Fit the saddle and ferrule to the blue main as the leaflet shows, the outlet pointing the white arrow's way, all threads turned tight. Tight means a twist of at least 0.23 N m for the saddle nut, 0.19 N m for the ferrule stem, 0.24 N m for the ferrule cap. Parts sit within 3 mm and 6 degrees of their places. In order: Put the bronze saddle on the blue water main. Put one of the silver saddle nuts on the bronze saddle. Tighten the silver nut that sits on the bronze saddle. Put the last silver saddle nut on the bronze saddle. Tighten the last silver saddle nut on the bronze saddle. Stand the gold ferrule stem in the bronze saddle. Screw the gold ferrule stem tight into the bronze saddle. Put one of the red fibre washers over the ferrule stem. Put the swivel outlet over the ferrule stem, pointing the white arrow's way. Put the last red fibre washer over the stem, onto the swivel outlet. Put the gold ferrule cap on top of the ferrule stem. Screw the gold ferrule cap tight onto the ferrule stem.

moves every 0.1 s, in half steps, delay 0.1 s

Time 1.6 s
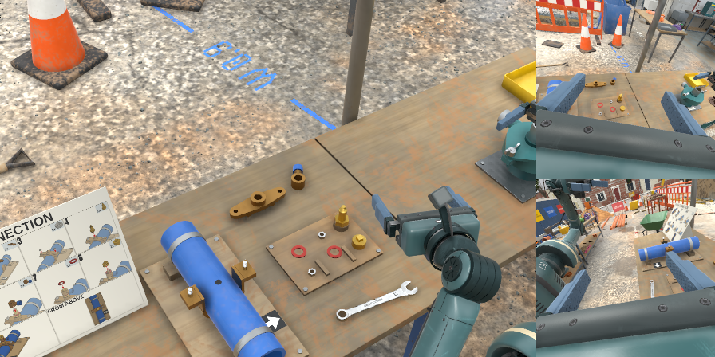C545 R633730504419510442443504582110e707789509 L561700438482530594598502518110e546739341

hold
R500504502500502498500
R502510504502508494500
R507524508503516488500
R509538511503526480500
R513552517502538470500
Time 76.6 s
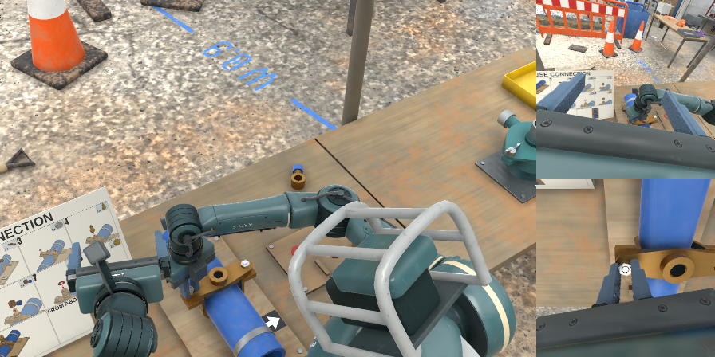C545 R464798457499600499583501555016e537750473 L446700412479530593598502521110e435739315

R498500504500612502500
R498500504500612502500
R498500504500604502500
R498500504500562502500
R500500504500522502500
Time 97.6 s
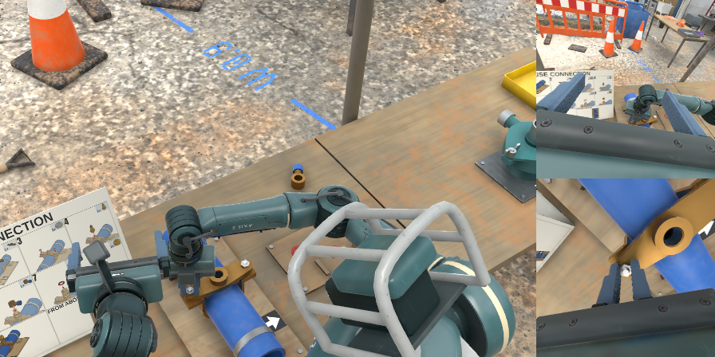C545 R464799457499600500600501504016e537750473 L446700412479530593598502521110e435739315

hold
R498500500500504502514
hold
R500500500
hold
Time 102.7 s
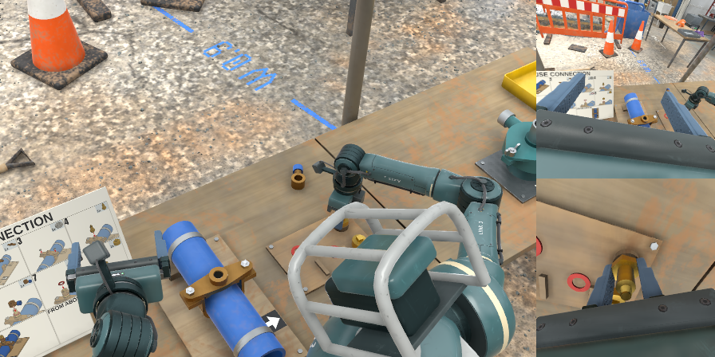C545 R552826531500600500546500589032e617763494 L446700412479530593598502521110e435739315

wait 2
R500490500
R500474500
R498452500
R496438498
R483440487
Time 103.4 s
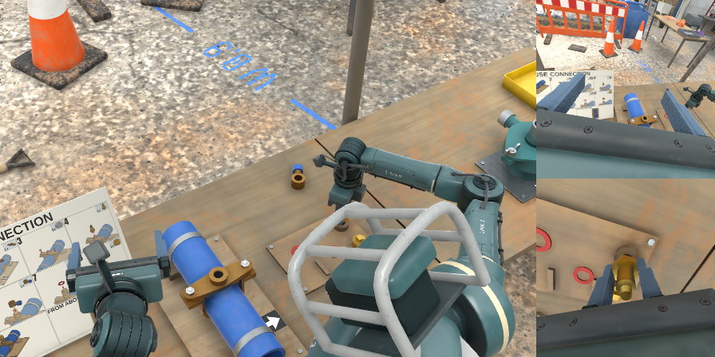C545 R551817531500600500546500589032e617760494 L446700413479530593598502521110e435739315

R468450472
R447456454498498500500
R429456439498496500500
R423454431e449480512
R419454428500496500500e445478510
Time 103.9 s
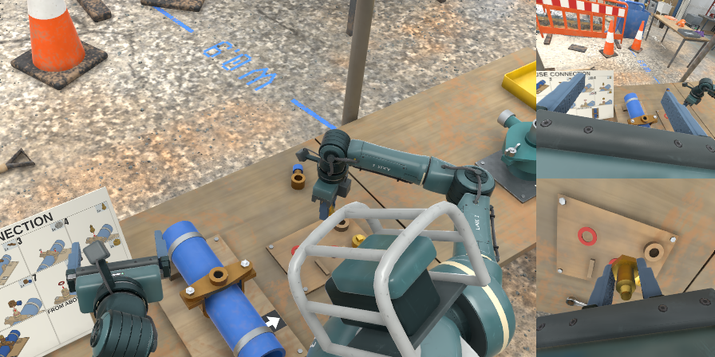C545 R536804517500600500544500590032e608756497 L446700413479530593598502521110e435739315

R419454430e436480509
R419454430498498502500e430482505
R419454430498496502500e428480501
R419454430e419474496
R419456428500498500500
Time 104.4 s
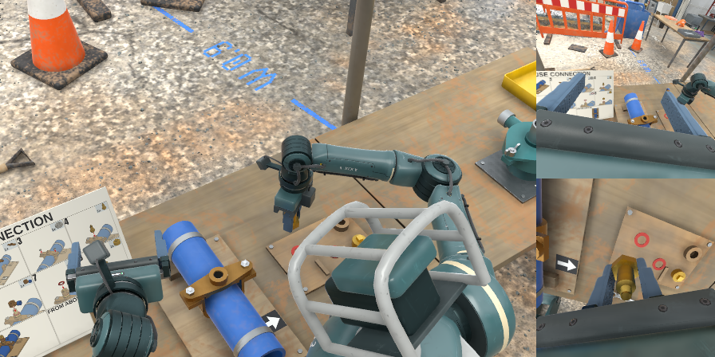C545 R514792498499600499541501591032e588750498 L446700413479530593598502521110e435739315

R417460426500496500500
R414468424500496502500
R414482424500496502500
R414494424
R419502430498498502500
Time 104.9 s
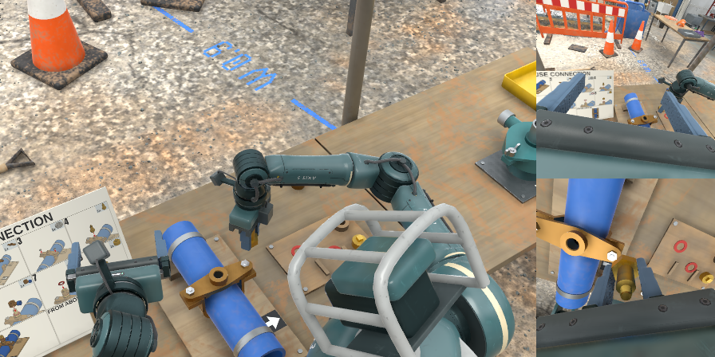C545 R490785477500600499538501592032e563745491 L446700413479530593598502521110e436739315

R431506439
R449508454500498500500
R468514474
R485516489
R498512496
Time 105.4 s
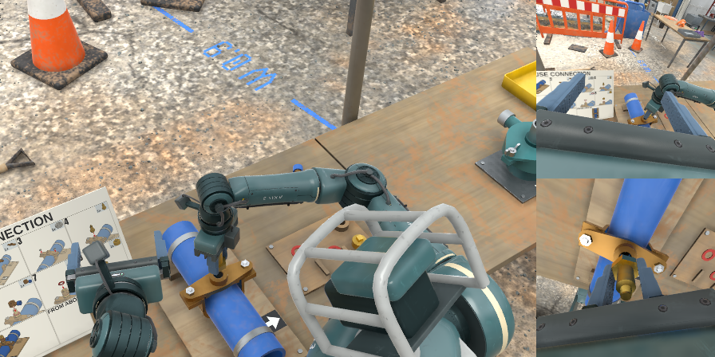C545 R478788466499600499537501593032e551746484 L446700412479530593598502521110e436739315

hold
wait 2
R500500502
R500506502502500502500
R502510502
R502510502
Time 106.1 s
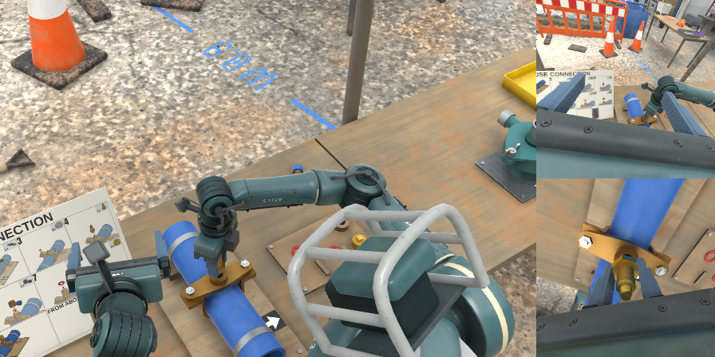C545 R478790466499600499537501593032e551747484 L446700413479530593598502521110e436739315

R500508502
R500508500
R500510500
R500510500
R500510500
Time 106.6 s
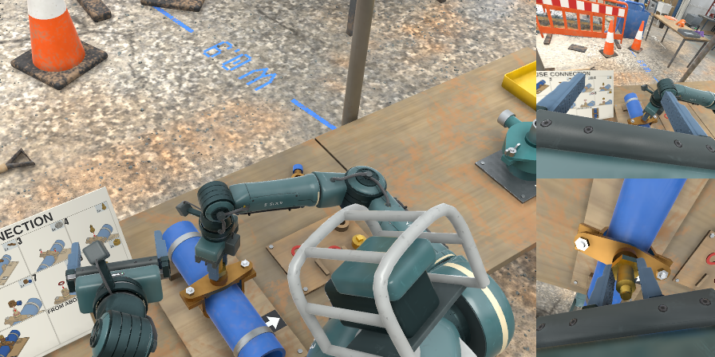C545 R478793466499600499537501593032e551748485 L446700412479530593598502521110e436739315

hold
hold
hold
R500504500500500502504
R500504500500506502500
R500502500500542502500
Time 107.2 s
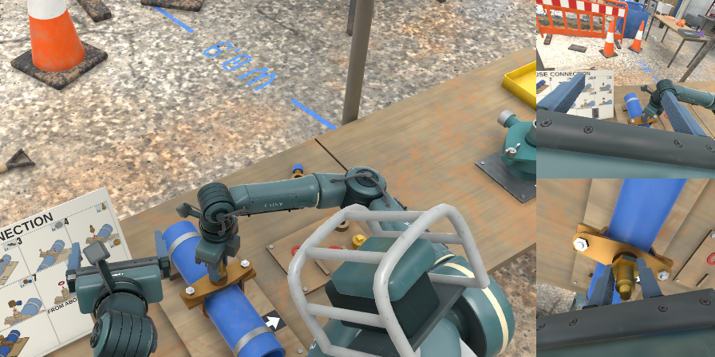C545 R478793466499600499539501592032e551748485 L446700412479530593598502521110e436739315

R500504500500582502500
R500504500500600502500
R500504500500604502500
R500504500498604502500
R500504500498604502500
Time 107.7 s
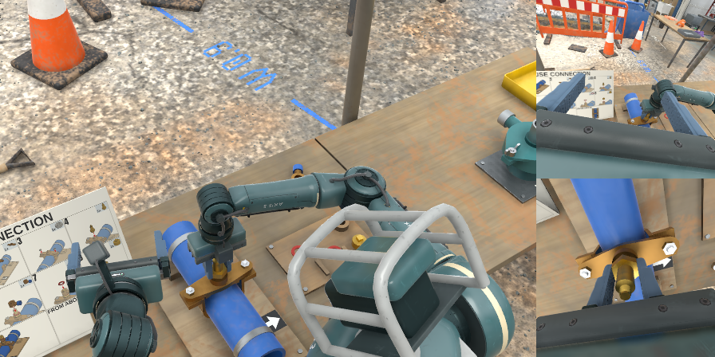C545 R478793466499600500596501528032e551748484 L446700412479530593598502521110e436739315

R500504500498604502500
R500502500498598502500
R500498500498560502500
R500492500500522502500
hold
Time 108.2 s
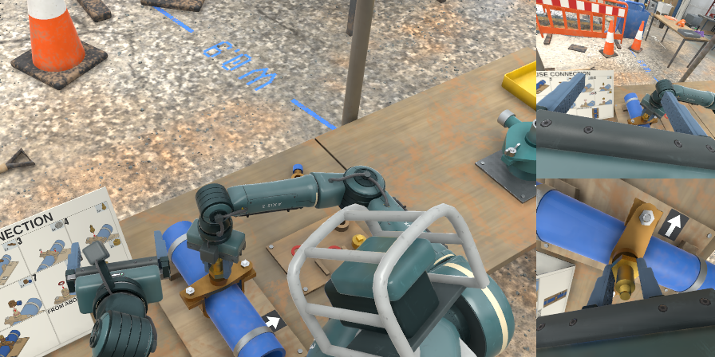C545 R478793466500600500593500463032e551747484 L446700413479530593598502521110e436739315

hold
hold
R500496500500500502513
R500500500500492502500
R500502502500454502500
R500504502500414500500
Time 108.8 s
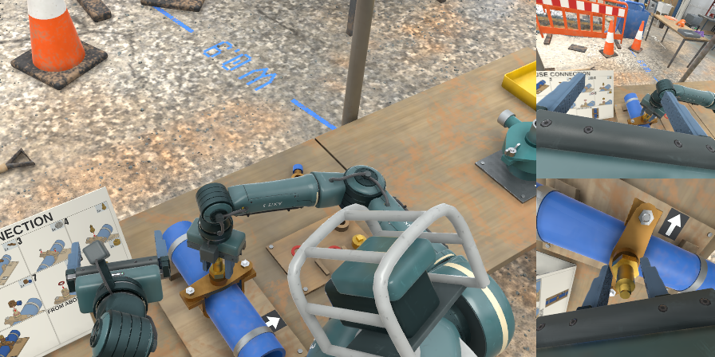C545 R478793466499600500595501470045e551747484 L446700412479530593598502521110e436739315

R500502500500394500500
R500502498502392500500
R500502500502392500500
R500500500500392500500
R500500500500390500500
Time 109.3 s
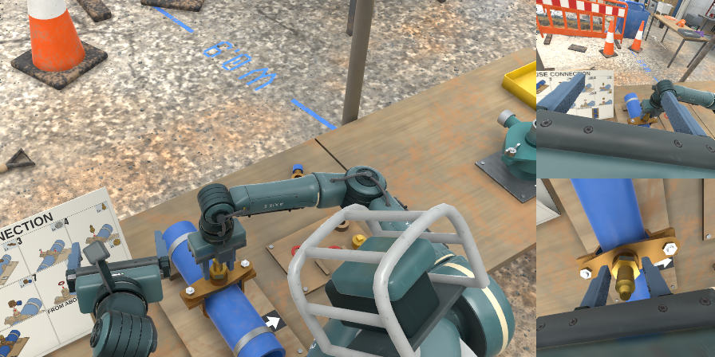C545 R478793467498600500578501563045e552748485 L446700412479530593598502521110e436739315

R500500500502390500500
R500500500502392500500
R500500500502392500500
R500502500502390500500
R500502500500392500500
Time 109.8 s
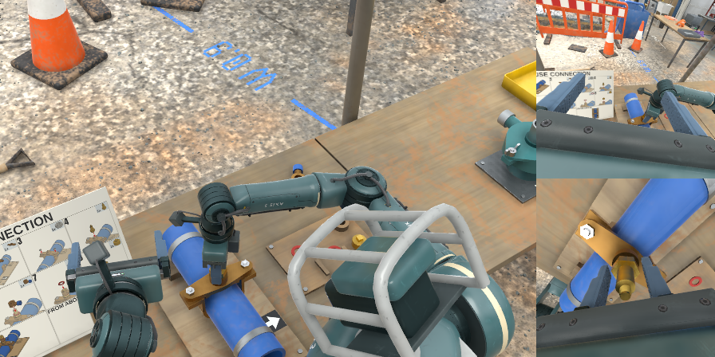C545 R478793467498600499485500599045e552748485 L446700412479530593598502521110e436739315

R500500500500392500500
R500500500502390500500
R500500500502390500500
R502500498502392500500
R502500500502392500500
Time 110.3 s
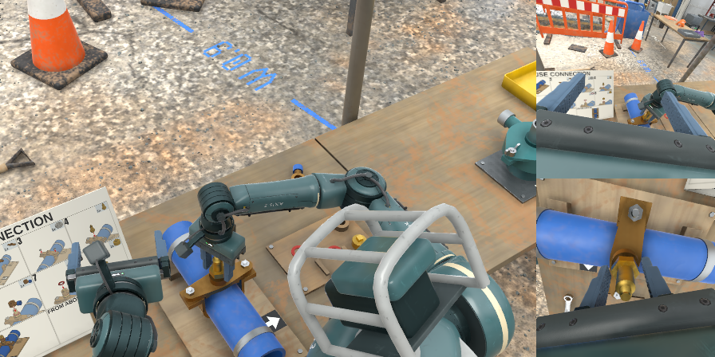C545 R478793466498600498407499537045e551749485 L446700412479530593598502521110e436739315

R500500500502392500500
R500500500500390500500
R500500500500398498500
R500500500502432500500
R500500500500476500483
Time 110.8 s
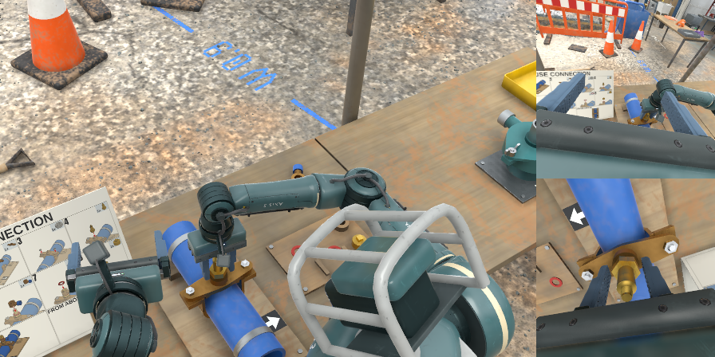C545 R478794466500600498417499444045e551749485 L446700413479530593598502521110e436739315

R500500500500536500500
R500500500500586500500
R500500500498608500500
R500500500498610500500
R500500500498610500500
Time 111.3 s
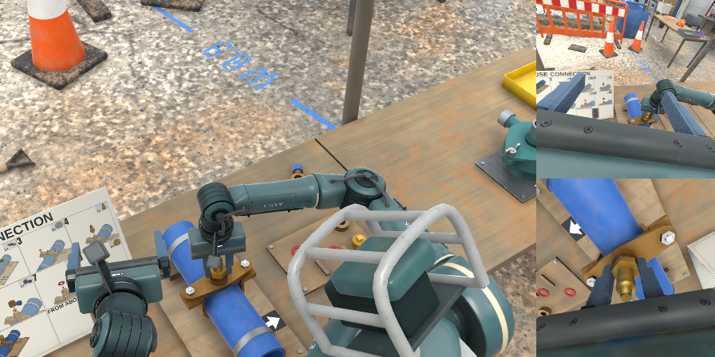C545 R478794466499600498400499499035e551749485 L446700412479530593598502521110e436739315

R500500500500610500500
R500500500498612500490
R500500500498610500500
R500500500498610500500
R500500500500610500495
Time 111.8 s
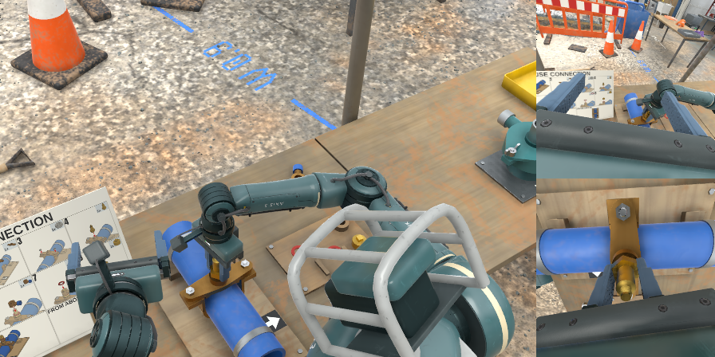C545 R478794466498600498449500586032e552748485 L446700413479530593598502521110e436739315

R500500500498610500500e498504500
R500500500498610500494
R500500500498610500500
R500500500498610500500
R500500500498610500500
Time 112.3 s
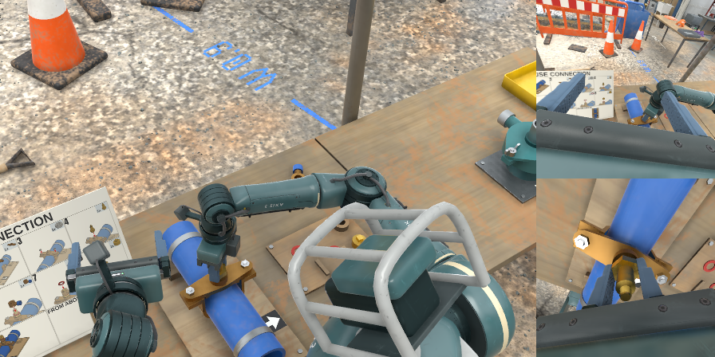C545 R478794466498600500548501588033e551748485 L446700412479530593598502521110e435739315

R500500500498612500500
R500500500496612502500
R500500500496610502500
R500500500496610502500
R500498500498602502500
